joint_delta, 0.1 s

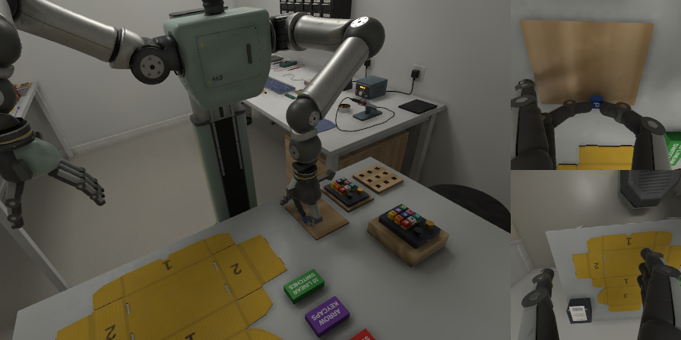R joints -7 126 -1 105 -71 32 23, 421 -525 262, 0 0 -100, 0 100 0, 126, tips 0 -75 145, 23 74 147, 0 74 147, -23 74 147. L joints 94 7 -114 87 -67 5 -12, 517 2 22, 1 0 -100, 100 -4 1, 9, tips 0 14 129, 23 -92 138, 0 -12 131, -23 -91 138. Torso joints 712. Base. Camera 998 -339 603, -76 33 -56, 46 88 -10

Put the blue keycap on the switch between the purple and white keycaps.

R501500500501500500501500 L518538509550489499507491t500494495i500503502m500511494r500502502
